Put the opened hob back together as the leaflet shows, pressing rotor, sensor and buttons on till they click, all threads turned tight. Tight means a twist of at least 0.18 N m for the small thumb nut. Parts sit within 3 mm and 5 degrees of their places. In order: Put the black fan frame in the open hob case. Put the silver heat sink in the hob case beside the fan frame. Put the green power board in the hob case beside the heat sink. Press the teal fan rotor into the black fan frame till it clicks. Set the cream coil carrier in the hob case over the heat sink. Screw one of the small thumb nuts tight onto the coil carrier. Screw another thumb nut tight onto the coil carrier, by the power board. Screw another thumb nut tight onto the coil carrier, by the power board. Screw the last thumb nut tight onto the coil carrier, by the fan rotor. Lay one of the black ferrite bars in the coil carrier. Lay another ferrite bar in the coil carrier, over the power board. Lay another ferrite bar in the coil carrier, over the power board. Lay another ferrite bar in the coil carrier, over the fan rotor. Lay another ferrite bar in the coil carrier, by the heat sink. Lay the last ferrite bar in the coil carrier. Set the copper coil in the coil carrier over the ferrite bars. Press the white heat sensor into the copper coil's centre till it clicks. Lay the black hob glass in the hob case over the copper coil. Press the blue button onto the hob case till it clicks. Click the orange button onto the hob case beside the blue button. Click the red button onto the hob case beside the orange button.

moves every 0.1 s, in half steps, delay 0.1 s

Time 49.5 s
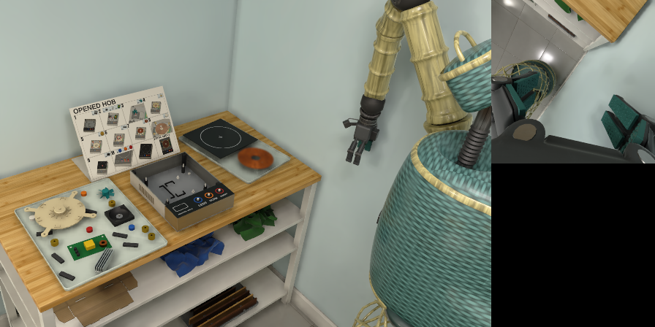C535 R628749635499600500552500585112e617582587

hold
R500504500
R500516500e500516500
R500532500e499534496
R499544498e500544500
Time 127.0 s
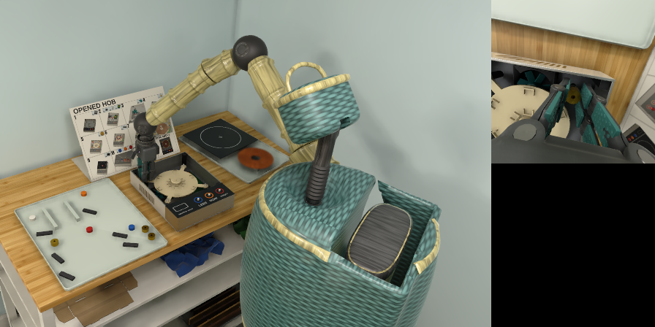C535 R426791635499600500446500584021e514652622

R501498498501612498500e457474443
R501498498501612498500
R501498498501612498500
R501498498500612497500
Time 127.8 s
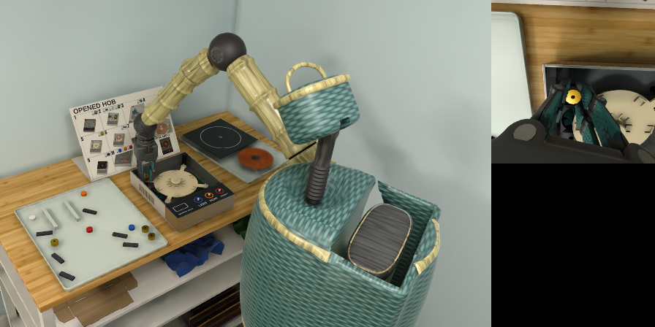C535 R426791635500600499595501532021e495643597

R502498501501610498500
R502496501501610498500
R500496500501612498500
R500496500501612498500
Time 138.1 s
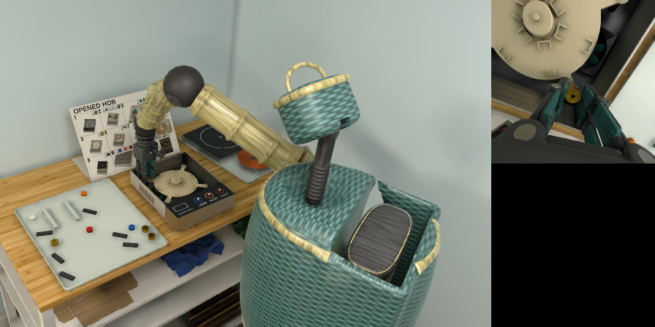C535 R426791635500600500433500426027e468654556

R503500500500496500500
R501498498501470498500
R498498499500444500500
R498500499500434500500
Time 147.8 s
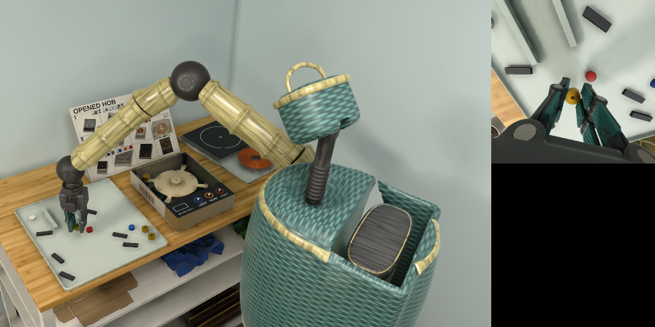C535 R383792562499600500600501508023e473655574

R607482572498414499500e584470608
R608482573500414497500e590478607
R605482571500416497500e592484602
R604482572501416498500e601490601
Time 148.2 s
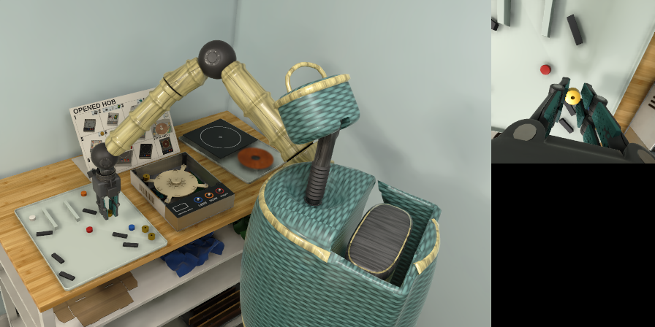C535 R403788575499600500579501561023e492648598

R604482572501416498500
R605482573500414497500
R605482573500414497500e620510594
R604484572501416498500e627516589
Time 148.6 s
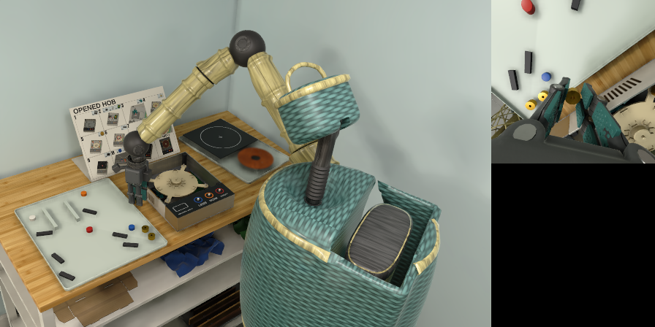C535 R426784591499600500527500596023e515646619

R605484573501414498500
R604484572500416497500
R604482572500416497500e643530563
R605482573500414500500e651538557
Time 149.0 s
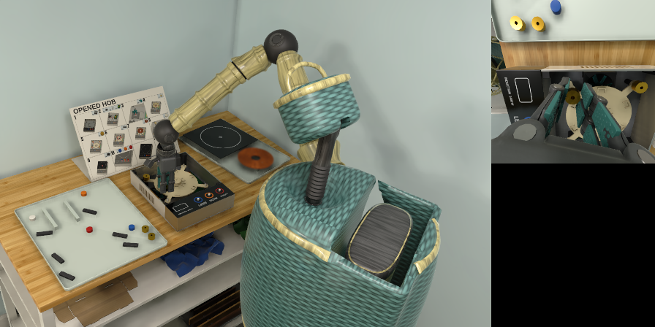C535 R452780609499600500455499590023e544650636

R606484573500416500500e649542547
R600490571501420498500e639546537
R589506562501426498500e619554527
R574522552501438498500e591554519
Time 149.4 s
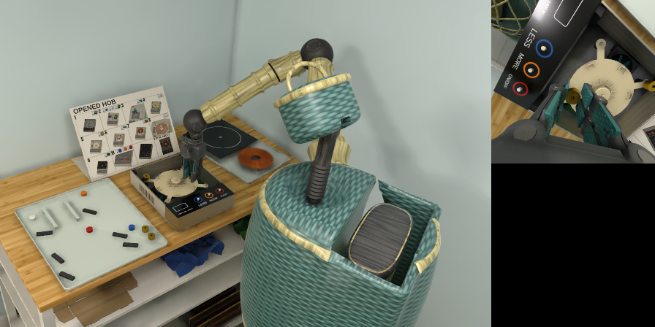C535 R472777623498600500415499552023e577659647

R547534532503462497500e547536513
R520538514501486498500
R505532504
R501520498
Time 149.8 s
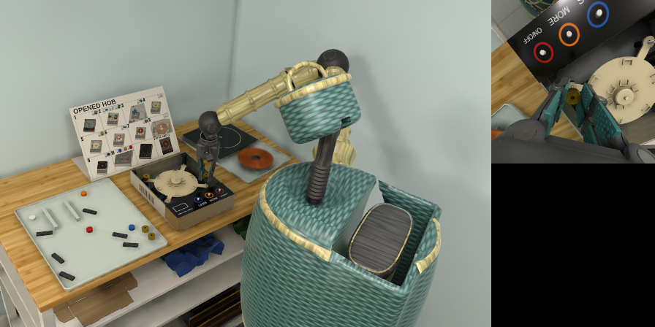C535 R485783633499600500401499516023e590668650

R501508498501500498500
hold
hold
hold
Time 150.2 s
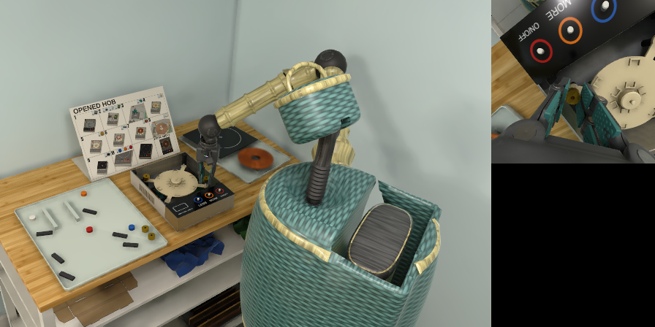C535 R485786633500600501401499516023e588668651

hold
hold
hold
R500510500
R500520500
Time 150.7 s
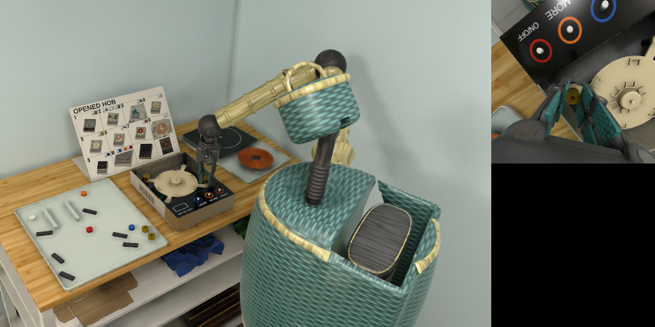C535 R485786633500600501401499516023e588668651

R499522502
R498516499499500502500
R500510497
hold
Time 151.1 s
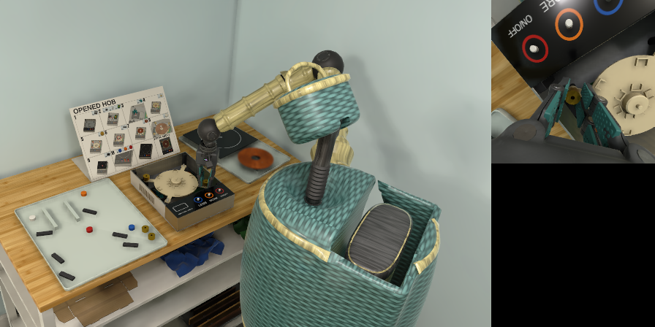C535 R485791633499600500401499516023e586670651

hold
R500502500500524500500e500502500
R500502500498550499500
R500502500498574499500e490490497
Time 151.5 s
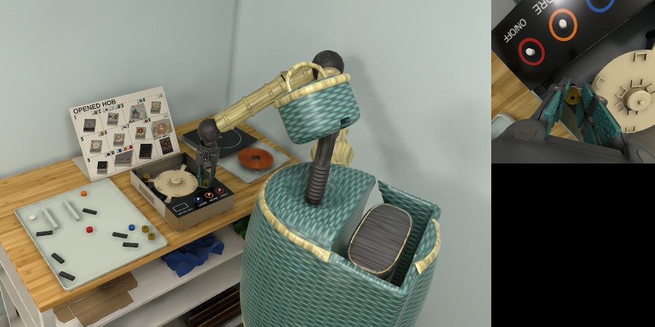C535 R485791633499600500403499523023e586670651

R501502498501594498500e487484494
R501502498501602498500
R501502498500602497500e485480493
R501502498498602499500
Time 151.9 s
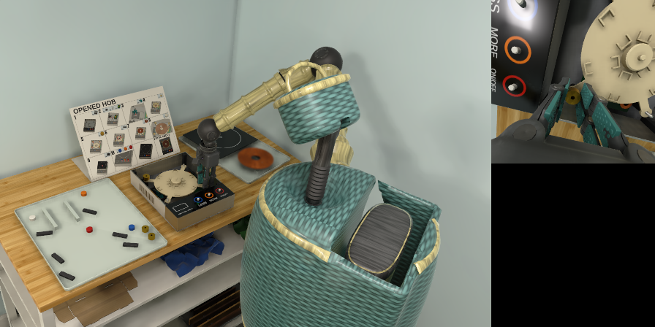C535 R485791633499600500437499578023e584666650

R503502497498602499500e485478490
R503502497500604497500e482478490
R503502497500604497500
R501502496498604499500e479474488
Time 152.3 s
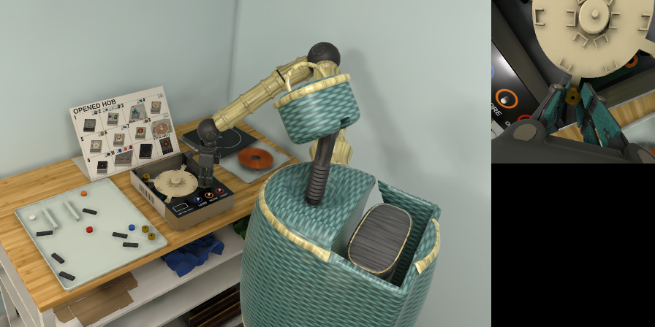C535 R485791634499600500509500600023e581661648

R502502494498602499500e479474488
R502502494498602499500e476472485
R502502494498604499500e471468481
R502500494500608497500e468468479
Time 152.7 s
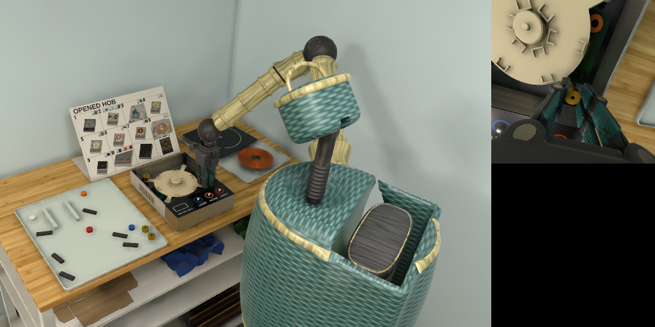C535 R485791634499600500582500557023e576655645

R501500493500608497500
R501500493500608500500e459462474
R500500494500608500500
R500500494498612499500e450460466
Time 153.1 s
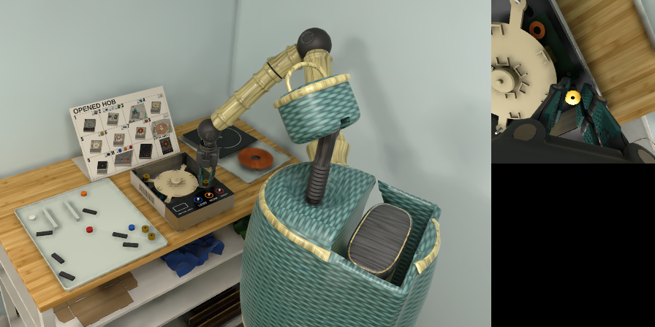C535 R485791634500600501599500489023e568647639

R500500494498612499500e447460460
R498500496501610498500e441456455
R498500496501594498500e423450443
R498500496500570500510e410448429
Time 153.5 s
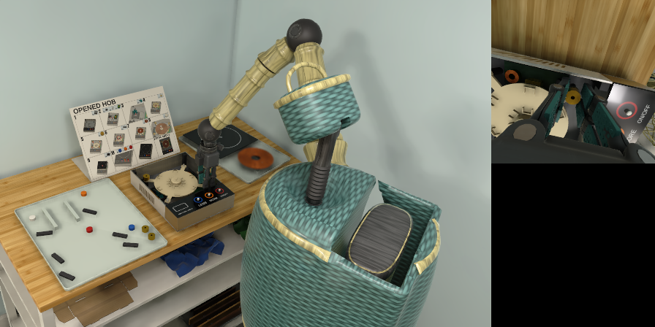C535 R485791634500600500558500419023e557637631

R497500497500540500507e433464446
R497500497501514498500
hold
hold
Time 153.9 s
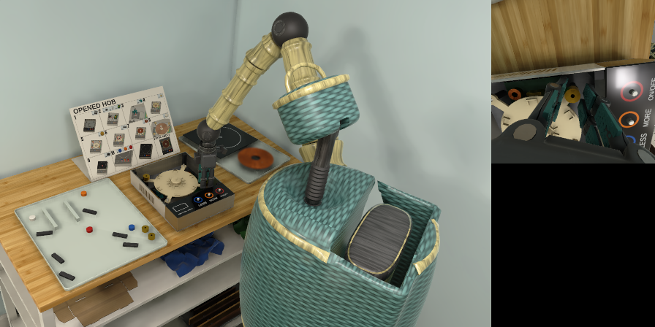C535 R485791633500600500527500404031e544630621

R500498500500482500500e498498499
R498498499500458500500e505502504
R500498497500430500500
R501500498500406500500e553528542
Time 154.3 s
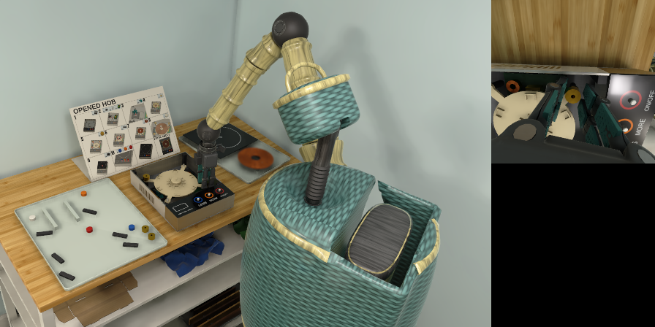C535 R485791633500600500548500412031e544630621

R502500501499394502500
R500500500499392502500e565542553
R498498499500394500500e559544548
R500500497500394500500
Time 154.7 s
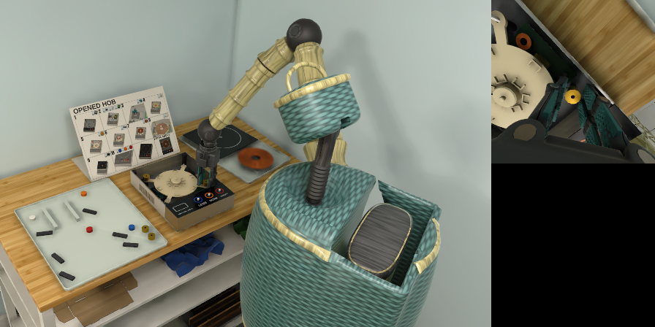C535 R485791633500600500593500464031e557637631

R500500497500394500500e551546538
R500500500500392500500
R500500500500392500500e542542531
R498500499499392502500
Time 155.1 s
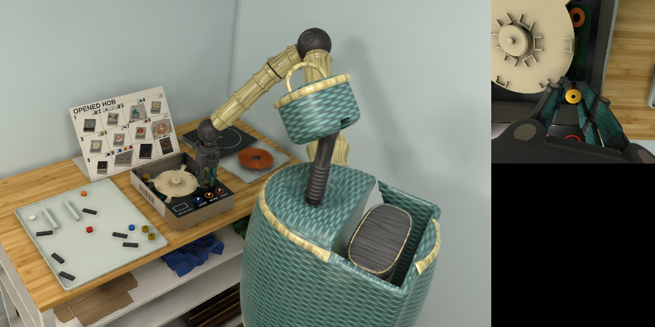C535 R485791633500600500590500543031e568647639

R500500497499396502500e532540524
R500498497500396500500e530536523
R498498499500396500500
R498500499500398500500e523530517
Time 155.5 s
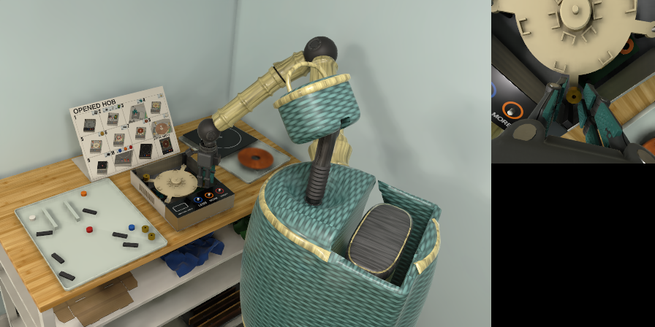C535 R485790633500600500521500598031e576655645

R500500497500398500500
R501500498499398502500e524526512
R500500500499398502500e522530514
R498498499500398500500
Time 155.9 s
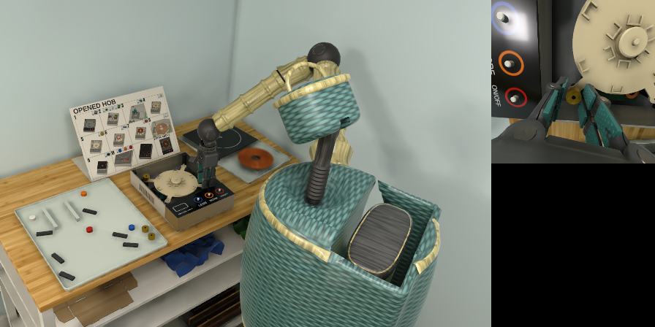C535 R485791633500600500455500589031e581661648

R498498499500396500500e514522509
R498498499499398502500
R501500498499398502500e516522509
R501498498502398501500
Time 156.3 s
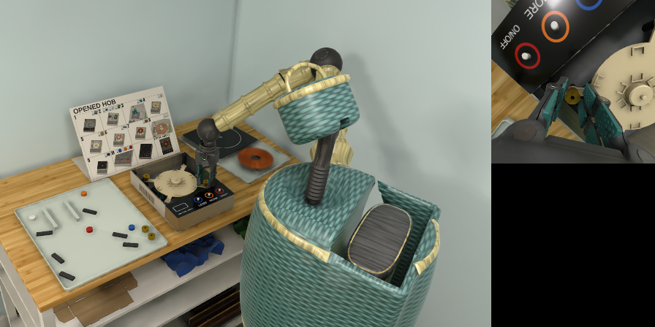C535 R485790633500600499402500522031e584667650

R500500497500398500500e512516508
R498500499500396500500
R500500500499398502500e510518506
R500498500499400502500e510518506
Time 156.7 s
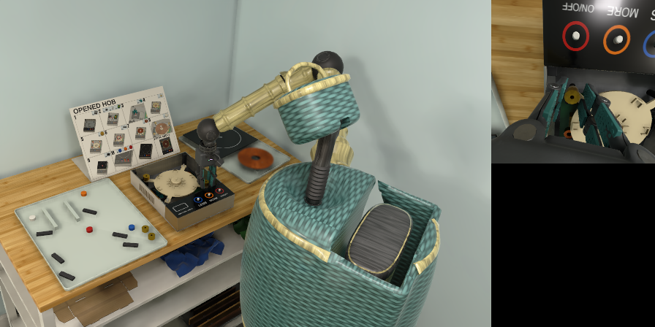C535 R485790633500600500416500446031e586670652

R498498499500402500500
R500500497500418500500e505512504
R500500497500440500488
R500498500500466500500
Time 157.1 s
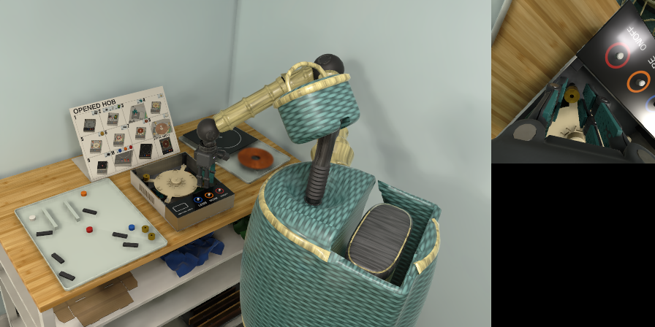C535 R485791633501600500467500406030e587673653

hold
hold
R500498497
R500498497499500502495
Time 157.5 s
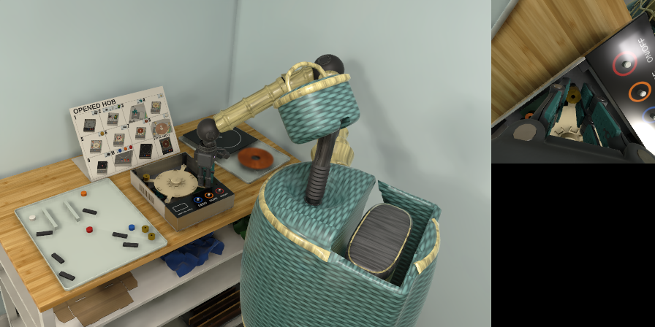C535 R485791633501600500476500403022e588674653

hold
hold
R500498497500524500500
R500498497500550500500
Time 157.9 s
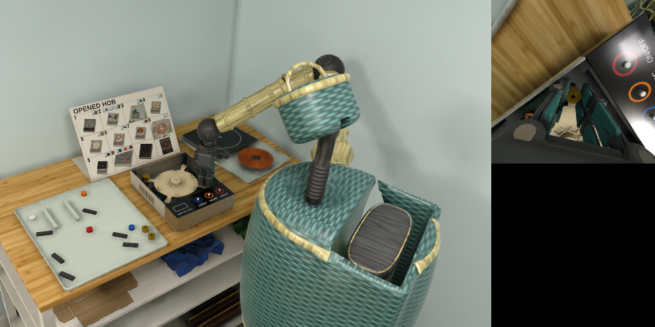C535 R485791633500600500474500404022e588674653

R500498497500574500500e476460485
R500498497500594500500
R500498497501602498500
R500498497501602498500e486478491
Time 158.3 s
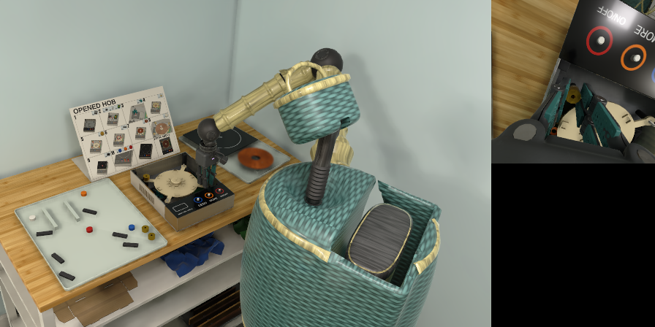C535 R485791633500600500423500436022e584667650

R500498497501602498500
R500498497498602499500e485476490
R500498497498602499500e483476489
R500498497501604498500e479474488
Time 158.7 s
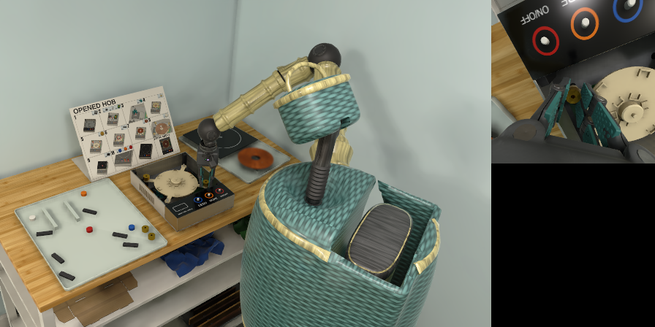C535 R485791633499600499400499508022e581662648

R500498497501604498500
R500498497500602497500e476470485
R500498497500602497500
R500498497500602500500e473466480
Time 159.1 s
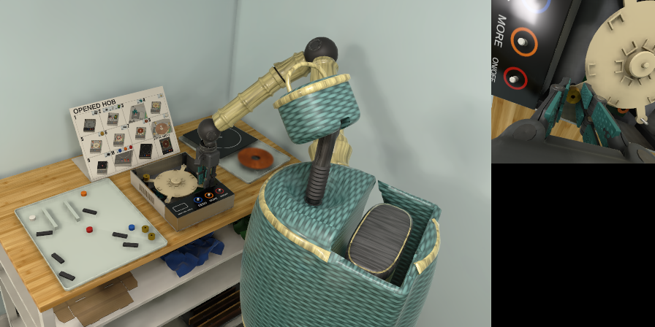C535 R485791633500600500435500576022e577656645

R500498497500604500500e471466478
R500498497501606498500e465464476
R498498499500608497500
R498498499500608497500e453456466
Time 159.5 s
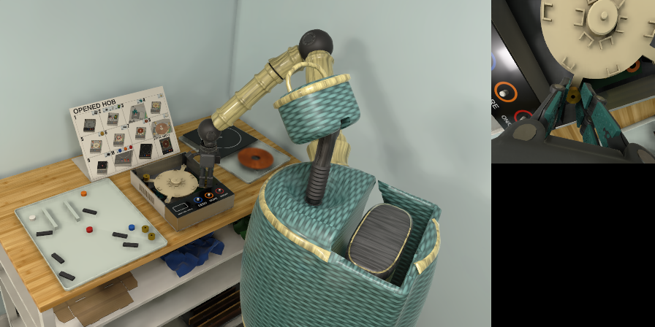C535 R485791633499600500500500600022e570648640

R498498499501608498500
R500498497501606498500e447454458
R498498499501608498500
R500498500501608498500e438456450
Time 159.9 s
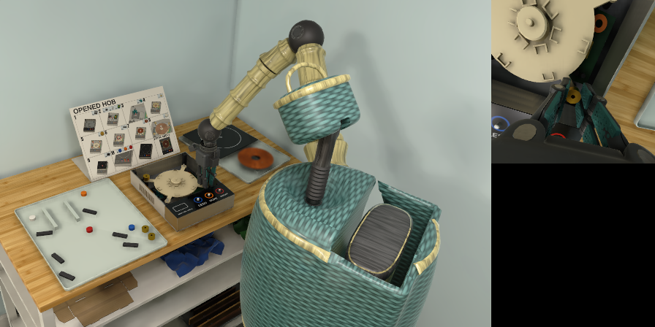C535 R485791633499600500579501561022e559639632

R500496500501608498500
R500496500501606498500e433464446
R500496500501608498500
R500496500501608498500e436474446
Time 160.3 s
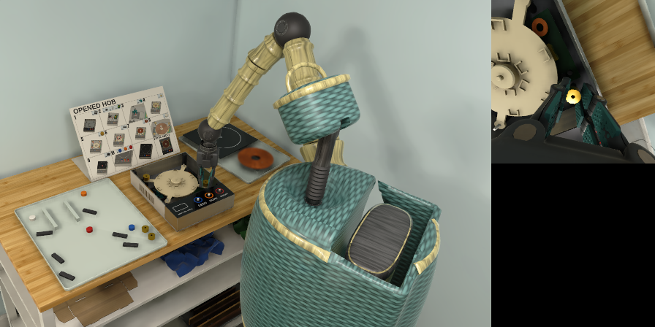C535 R485791633499600500598501483022e546630621

R500496500501606496500
R500496500500608497500
R500496500501598498500e449486455
R500496500501576498500
